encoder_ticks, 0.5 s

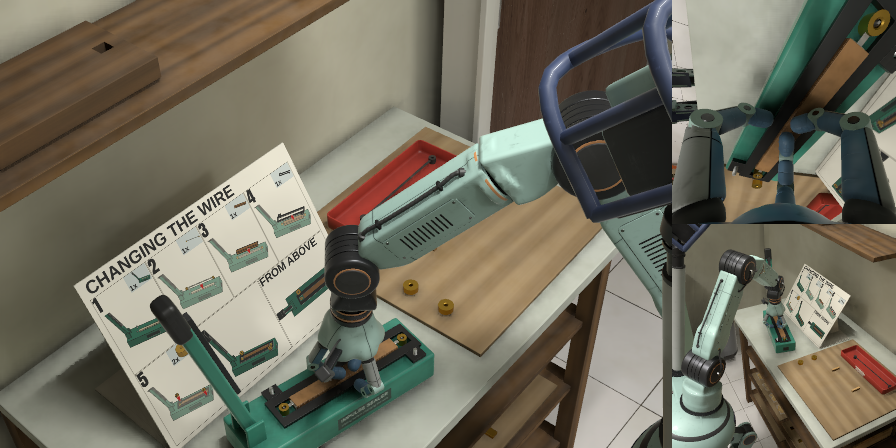R joints -35 18 102 -10 49 55, 391 275 68, 5 1 -100, 97 -23 4, 19, tips 0 -22 132, 12 10 130, -12 10 130. Torso joints 151. Base. Camera -242 953 1214, 51 -54 -67, -75 -66 -4
1645,2258,3206,1929,2601,2673,19,0,-22,132,12,10,130,-12,10,130,151,0,0,2048

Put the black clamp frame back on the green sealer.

1643,2245,3198,1932,2622,2670,23,0,-22,132,15,11,131,-15,12,131,151,0,0,2048
